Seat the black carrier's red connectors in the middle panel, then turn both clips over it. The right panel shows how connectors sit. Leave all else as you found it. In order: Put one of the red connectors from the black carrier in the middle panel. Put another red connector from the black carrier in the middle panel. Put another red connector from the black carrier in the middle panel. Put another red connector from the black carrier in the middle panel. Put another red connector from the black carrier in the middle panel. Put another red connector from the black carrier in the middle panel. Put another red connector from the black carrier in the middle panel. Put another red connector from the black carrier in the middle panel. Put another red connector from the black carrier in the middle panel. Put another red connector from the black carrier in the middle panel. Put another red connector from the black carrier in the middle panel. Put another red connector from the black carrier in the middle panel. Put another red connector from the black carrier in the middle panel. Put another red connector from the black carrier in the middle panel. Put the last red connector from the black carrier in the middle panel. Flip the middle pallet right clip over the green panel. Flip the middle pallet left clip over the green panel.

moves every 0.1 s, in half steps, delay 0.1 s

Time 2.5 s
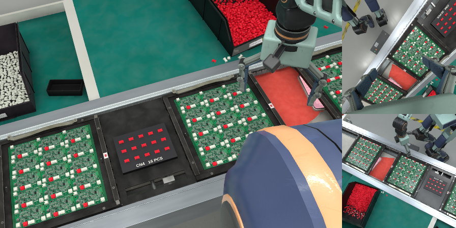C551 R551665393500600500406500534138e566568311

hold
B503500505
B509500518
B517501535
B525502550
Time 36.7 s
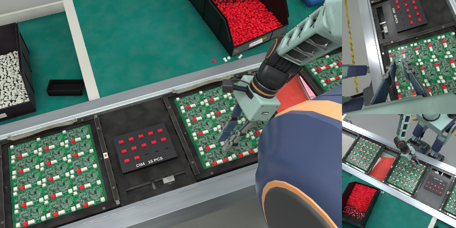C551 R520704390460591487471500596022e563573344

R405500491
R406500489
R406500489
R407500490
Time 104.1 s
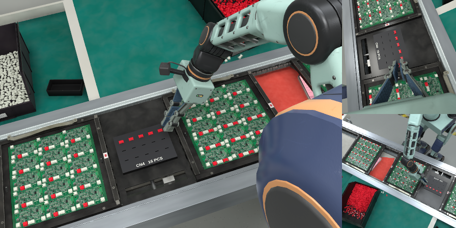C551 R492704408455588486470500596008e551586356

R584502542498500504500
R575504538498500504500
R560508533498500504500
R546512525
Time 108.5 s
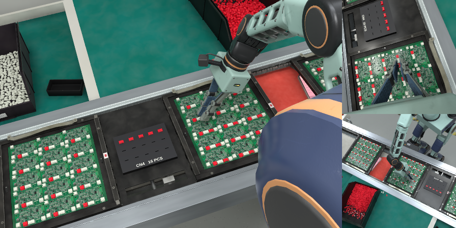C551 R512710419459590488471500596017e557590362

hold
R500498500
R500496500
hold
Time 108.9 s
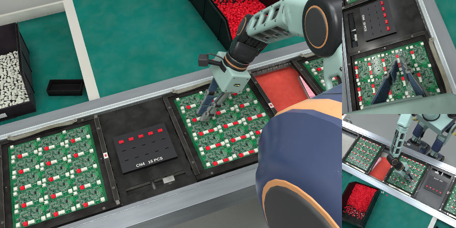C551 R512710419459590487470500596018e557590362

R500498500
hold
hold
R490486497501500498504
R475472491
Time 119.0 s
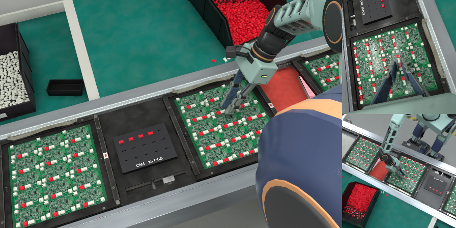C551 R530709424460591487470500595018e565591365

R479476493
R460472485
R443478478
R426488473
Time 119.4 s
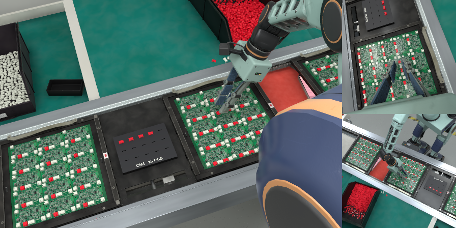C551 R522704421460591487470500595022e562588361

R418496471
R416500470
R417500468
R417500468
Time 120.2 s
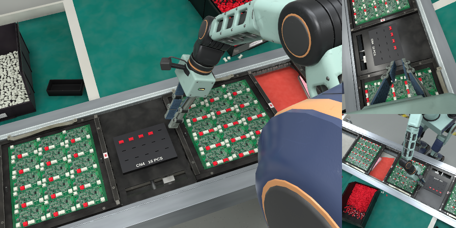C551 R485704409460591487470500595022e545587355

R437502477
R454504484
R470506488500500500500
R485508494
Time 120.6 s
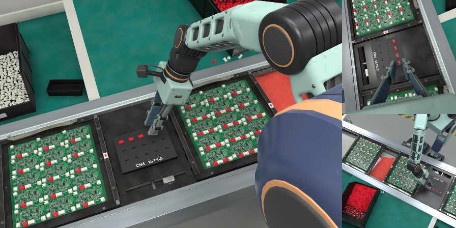C551 R475705405460591487470500595022e540589354

R492506498
hold
R500500500
hold
hold
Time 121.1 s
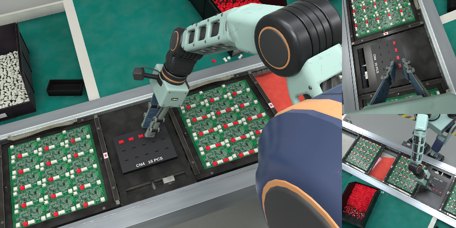C551 R474706405460591487470500595022e539590354

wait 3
R500508500501500498492
R501514498
R501514498500500500500
R500508500
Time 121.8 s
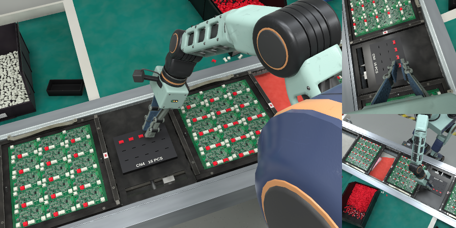C551 R474708405461591487470500595014e538590354

hold
hold
R500500500500500500492
hold
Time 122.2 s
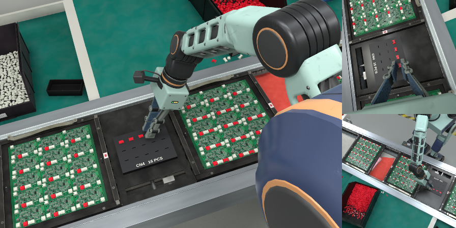C551 R474708405460591487470500595013e538591355

hold
hold
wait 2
R500492500
R502484501
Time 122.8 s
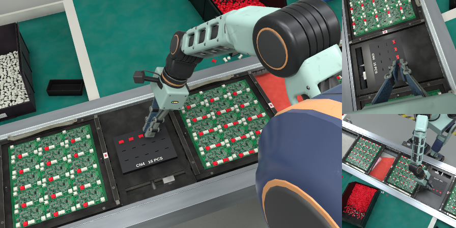C551 R474708405460591487470500595008e539590354

R511484504
R523488508
R544490515499500502500
R565492522498500504500
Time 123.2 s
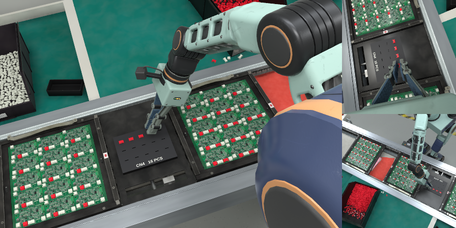C551 R477705406460591488470500595008e542588354

R580496528498500504500
R589498533498500504500
R595500534498500504500
R595500534
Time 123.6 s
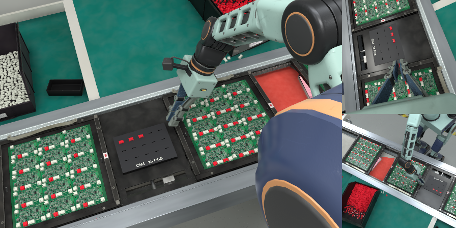C551 R496704412458590487470500595008e553587358

R595500534498500504500
R595500534
R597502535498500504500
R595500534
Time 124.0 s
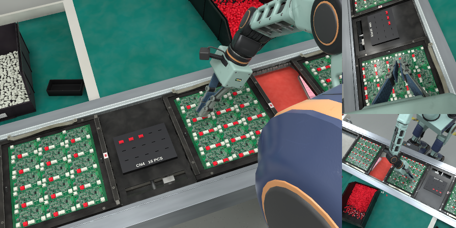C551 R517704419455588486470500595008e563588362

R595500534498500504500
R592502532
R586504531501500503500
R567508523501500503500
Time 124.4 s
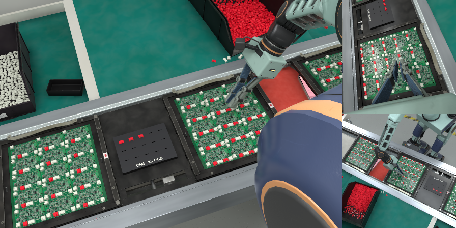C551 R537704426453587485470500595008e573592365

R549514518499500502500
R534518514
R519516508
R508512502
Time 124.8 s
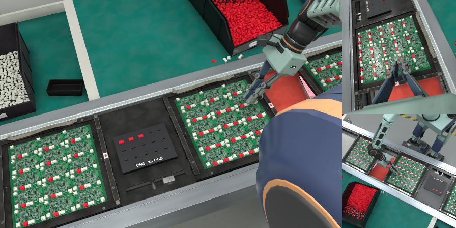C551 R547707429452586485470500595008e577596368

hold
hold
hold
hold
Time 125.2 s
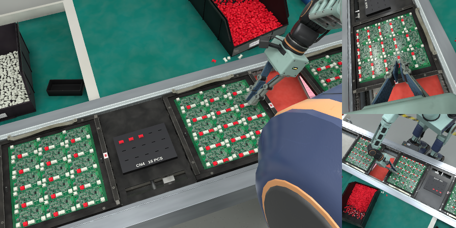C551 R548708429452587485470500595008e577596369

hold
hold
R502500501
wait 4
R501502503
R503506504
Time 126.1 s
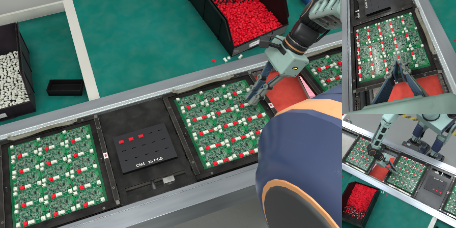C551 R548708429452587485470500595008e577597369

R502508501
R500506500
R500504500
R499504502
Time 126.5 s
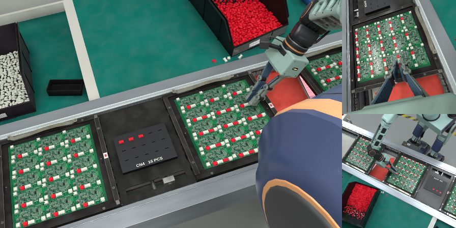C551 R548709430452587485470500595008e578597369

R497504505
hold
R497504505
R499502502
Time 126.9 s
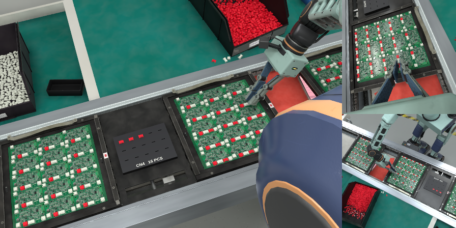C551 R548710430452587485470500595008e577598370

R501500498
R503500495
R503500495
R504500500
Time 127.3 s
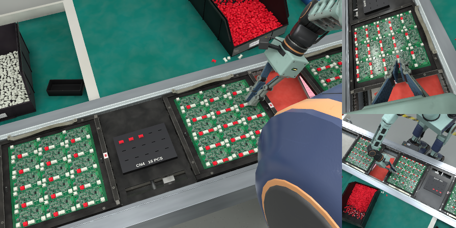C551 R548710430452587485470500595008e578598369

R505500503
R504502502
R502502501501500498500
hold
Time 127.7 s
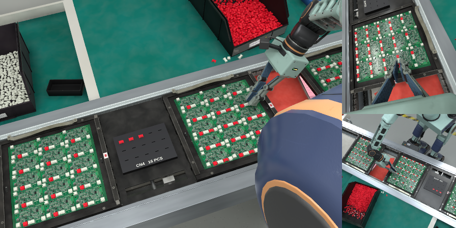C551 R548710430452586485470500595008e578598370

hold
R500502500501500494500
R498502499504500489500
R498502499504500489500
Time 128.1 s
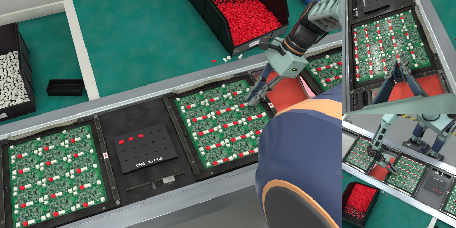C551 R548710430455588486470500595008e575596369

R498502499502500492500
hold
R500502500501500498500
hold
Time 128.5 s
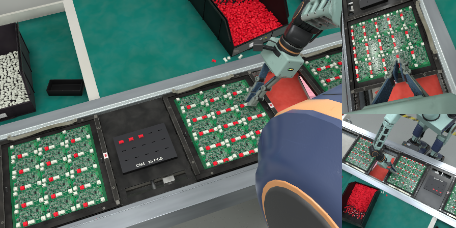C551 R548710430459590487470500595008e574595368

hold
R500500500
R500498500500500500510
hold
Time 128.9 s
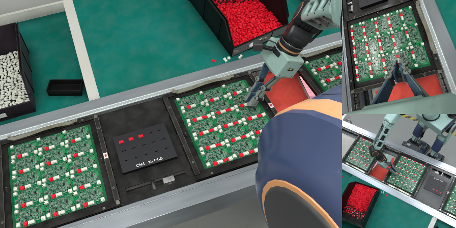C551 R548710430459591488470500595011e573595368

hold
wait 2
R500498500
R500496500
hold
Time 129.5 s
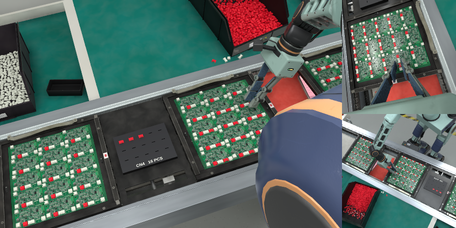C551 R548710430459591488470500595018e573595368

hold
hold
R490486497500500500504
R477474492
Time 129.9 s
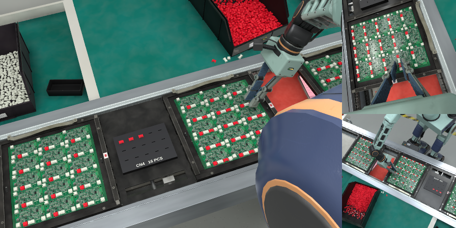C551 R547709430459591488470500595020e573594367

R456472485
R439480478
R421488473
R413496468
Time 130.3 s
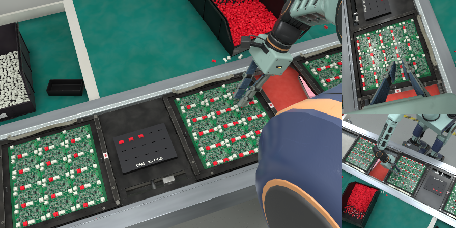C551 R535704426459591488470499595022e568589363

R406500467
R409500466498500499500
R409500466
R408500468
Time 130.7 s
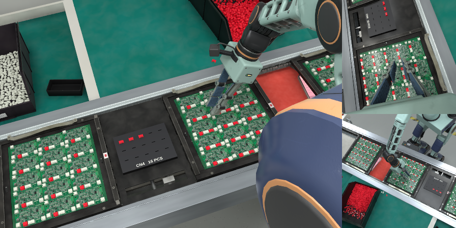C551 R514704419460591487470500595022e558587360

R411500467
R407500465
R407498465
R410500469501500498500
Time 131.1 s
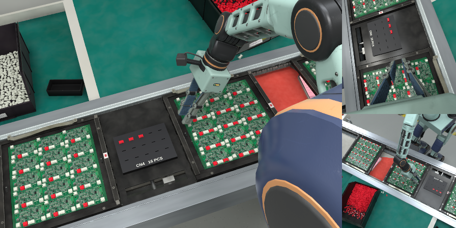C551 R494704412460591487470500595022e549587357

R410500469
R410500469
R421500473
R436502476
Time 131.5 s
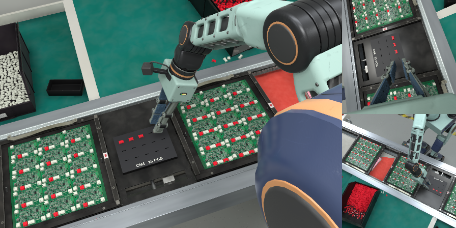C551 R475704405461591487470501595022e540589354

R452504483
R467506489
R482508495
R490506497
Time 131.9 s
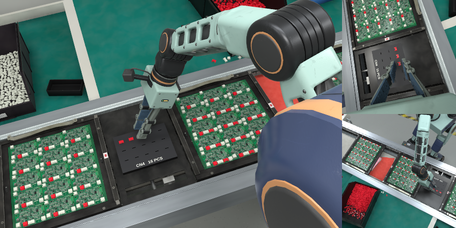C551 R467705403461591487470500595022e536590353

hold
hold
hold
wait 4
R501508498500500500492
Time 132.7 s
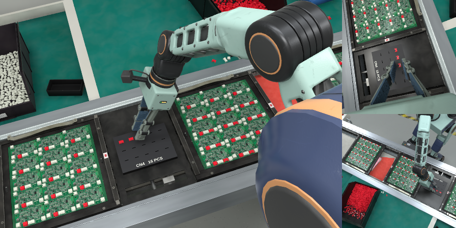C551 R467706403461591487470500595022e536591353

R501514498
R501514498
R500508500
R500504500
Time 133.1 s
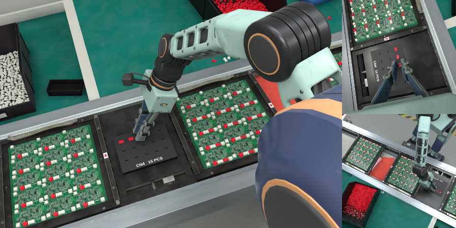C551 R467708402461591487470500595014e535592354

hold
R500500500500500500492
hold
hold
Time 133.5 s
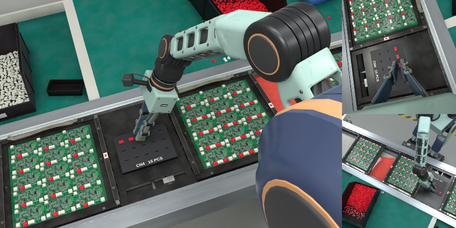C551 R467708402461591487470500595008e535592354

hold
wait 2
R500492500
R502484501
R509484505
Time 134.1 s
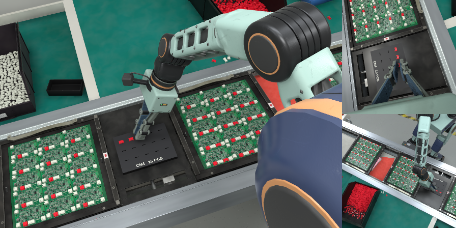C551 R467706403460591487470500595008e536591353

R518488512499500502500
R534490525
R550492534500500504500
R565494544500500504500
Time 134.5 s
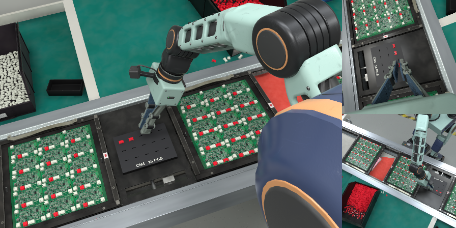C551 R475704407459590487470500595008e540590355

R571498550497500505500
R573500554497500505500
R575502555497500505500e536516526
R577502551498500504500
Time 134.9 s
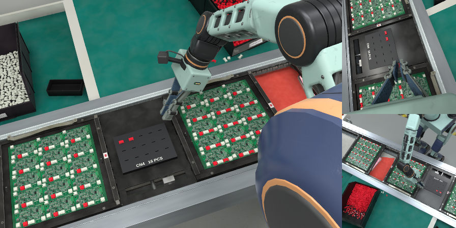C551 R491704418455588486470500595008e549592361

R572500551500500504500
R565504547500500504500
R554508539498500504500
R538512527
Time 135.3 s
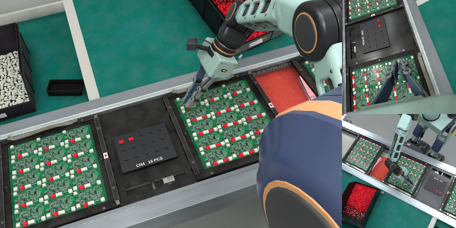C551 R505705428453587485470500595008e556597367

R526516519499500502500
R515516510
R509514505
hold
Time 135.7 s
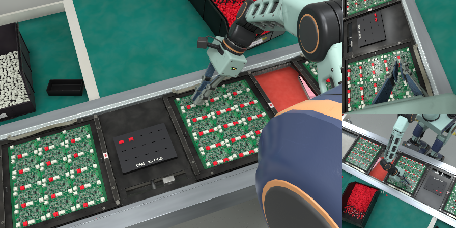C551 R509708431452586484470500595008e559600369

hold
hold
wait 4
R499506502
R499510502
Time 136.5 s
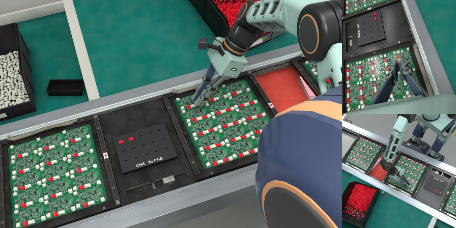C551 R509708431452586485470500595008e559600369

hold
R500504500
R499504502
R498502504
